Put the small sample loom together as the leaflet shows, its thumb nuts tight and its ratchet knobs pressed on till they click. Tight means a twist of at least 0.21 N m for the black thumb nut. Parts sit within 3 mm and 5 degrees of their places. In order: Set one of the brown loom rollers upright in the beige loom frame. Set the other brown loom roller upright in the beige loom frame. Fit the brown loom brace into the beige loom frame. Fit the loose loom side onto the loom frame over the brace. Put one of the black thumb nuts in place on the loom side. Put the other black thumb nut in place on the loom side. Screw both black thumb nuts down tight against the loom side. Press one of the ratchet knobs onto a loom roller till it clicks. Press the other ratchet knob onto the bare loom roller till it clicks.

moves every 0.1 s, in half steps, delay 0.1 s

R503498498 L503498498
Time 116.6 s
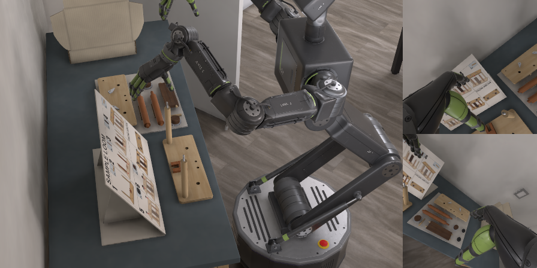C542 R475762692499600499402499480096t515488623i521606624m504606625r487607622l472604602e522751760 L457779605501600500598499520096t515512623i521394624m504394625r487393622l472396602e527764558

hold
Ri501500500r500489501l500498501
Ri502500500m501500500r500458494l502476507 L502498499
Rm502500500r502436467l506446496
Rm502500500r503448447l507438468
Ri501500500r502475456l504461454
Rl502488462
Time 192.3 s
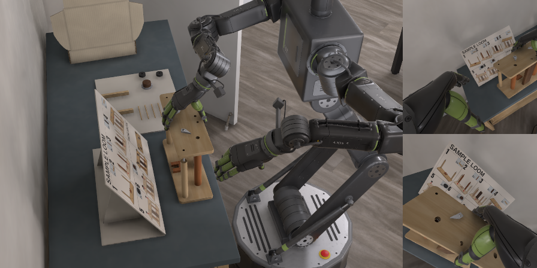C542 R482796587501600498403500475096t515487622i521610622m504608625r488609621l472601604e496766669 L522775518491596526599506512096t515512623i521394624m504394625r487393622l472396602e625739513

hold
Rt496517502i499485504m500487501r501488503l500501499
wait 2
R501498502
R500500503e497488500
R501502504e496482501
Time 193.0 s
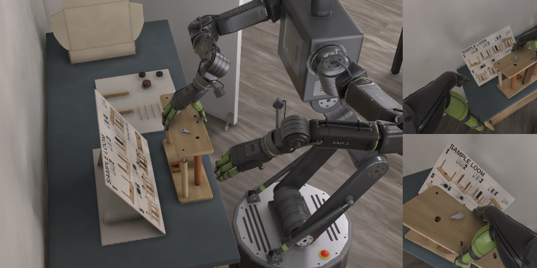C542 R482797587501600498403500475096t515487622i521610622m504607625r487608621l473600605e496766669 L522775518491596526599506512096t515512623i521394624m504394625r487393622l472396602e625739513

R501504504e497488500
R501506502e499494498
R501508502
R501506504
R501508504t496517502i500486504m501487501r501488503l498503498
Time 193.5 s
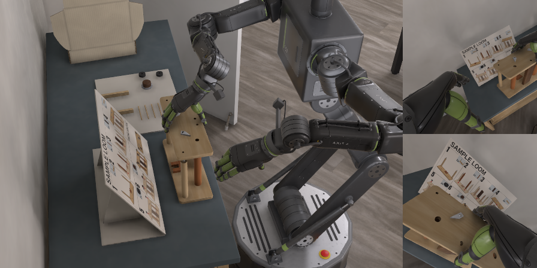C542 R482799587501600498403500475096t515487622i521610621m504607625r487608621l473600605e495764670 L522775518491596526599506512096t515512623i521394624m504394625r487393622l472396602e625739513

R502506503
R502504503501502502500l499502499
hold
hold
R501496504
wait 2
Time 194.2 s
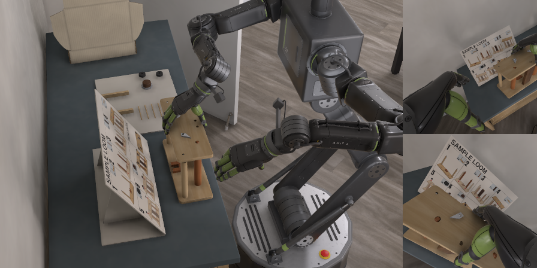C542 R482801587500600498403499475096t515487622i521610622m504607625r488608621l472600605e496765670 L522775518491596526599506512096t515512623i521394624m504394625r487393622l472396602e625739513

hold
R501500502
R501504502
R502508503
R502510503
R500510503
R500506503r501487503l500501500
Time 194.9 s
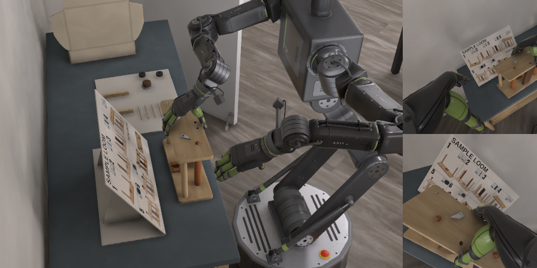C542 R482803587500600498403499476096t515487622i521610621m504608625r488608621l472600605e496766670 L522775518491596526599506512096t515512623i521394624m504394625r487393622l472396602e625739513

R502502503
hold
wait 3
Rt498509502i500493502m500494501r500494502
Rt500499500i500500501m500500501r500500501
Rt500498500i500502499m500502499r500502499l500501499
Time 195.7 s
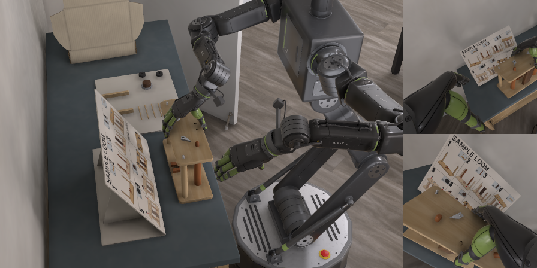C542 R482804587500600499403500476096t516486622i521610621m504608625r488609621l472601604e496767670 L522775518491596526599506512096t515512623i521394624m504394625r487393622l472396602e625739513

Rt500497499i500503497m500504497r500504497l501502499
R502500503t500494497i500511492m500510493r500509494l500509494
Rt501489493i500513490m500511492r500508494l499513491
Rt497492494i500507495m500506496r500505496l499509493
R501496502t499498497i500498501m500501499
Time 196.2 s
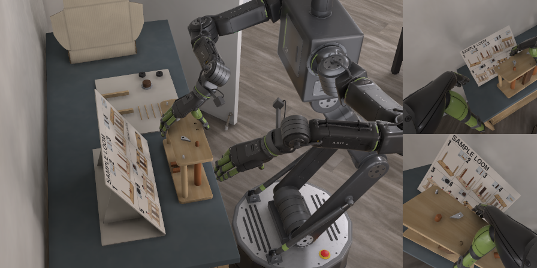C542 R482805587500600499403499476096t516475617i521623613m504619618r488617615l473610598e496767670 L522775518491596526599506512096t515512623i521394624m504394625r487393622l472396602e625739513

R501490502t499502500i500493505m500498501l499503498
R501482502t501502502
R502472503t501501501
R502462503
R501456504
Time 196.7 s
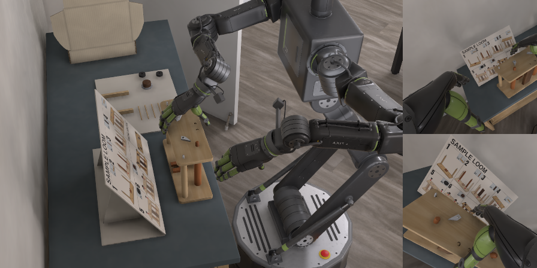C542 R482800587500600498403499476096t515476617i521617617m504618619r487618615l472613596e496765670 L522775518491596526599506512096t515512623i521394624m504394625r487393622l472396602e625739513

R501458504l500501499
R502468503
R501478502
R501488502
hold
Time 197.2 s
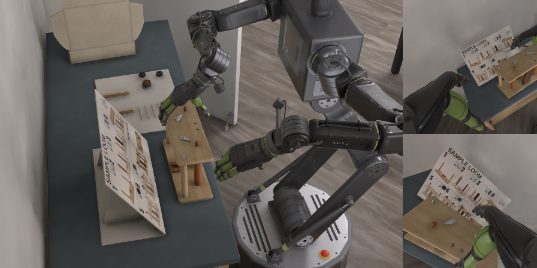C542 R482792587500600498403499476096t515477617i521616617m504618619r487618615l472613596e495761669 L522775518491596526599506512096t515512623i521394624m504394625r487393622l472396602e625739513

hold
Ri500500501
Rt500503502i501497503m500498501r500491503l499500500
Rt500506504i502493505m501495503r500457502l501480510
Rt502510505i502489506m502491505r501428477l504446505
Rt500509504m502491505r502437456l507430477
Rr501466452l505449454
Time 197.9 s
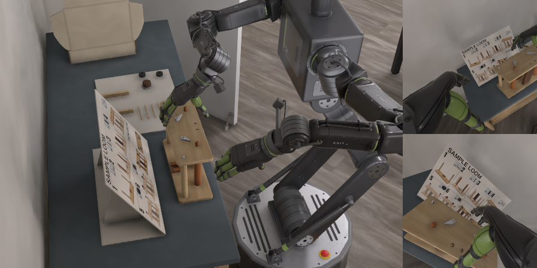C542 R482792587500600498403499476096t516483621i523609623m505611622r489559606l475574607e495761669 L522775518491596526599506512096t515512623i521394624m504394625r487393622l472396602e625739513

Ri500499501l503480462
Rm500499501l501498481
Rr501499497l501500498
Rr501500498l500500498
Rl500500498
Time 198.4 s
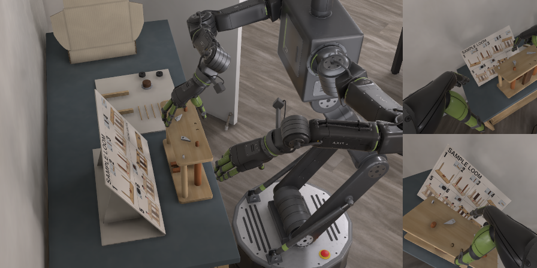C542 R482792587500600498403499476096t515488623i523606624m506607625r490540567l479539562e495761669 L522775518491596526599506512096t515512623i521394624m504394625r487393622l472396602e625739513

hold
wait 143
B500502500
B500509502
B501519505
B502529507
